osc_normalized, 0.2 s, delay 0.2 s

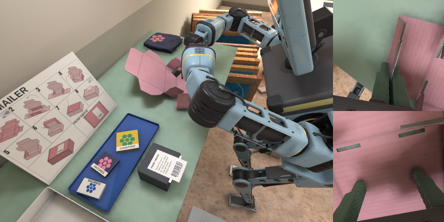R 522 -218 15, 0 1 -100, -97 -23 0, 70. L 470 11 70, -5 24 -97, 22 -95 -24, 2. Base. Camera 423 593 641, 19 -63 -75, -96 -27 -2

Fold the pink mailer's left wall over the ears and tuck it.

[0.000, 0.000, 0.000, 0.000, 0.000, 0.000, -0.27, 0.006, -0.027, 0.056, 0.000, 0.000, 0.000, 1.00, 0.000, 0.000, 0.000]
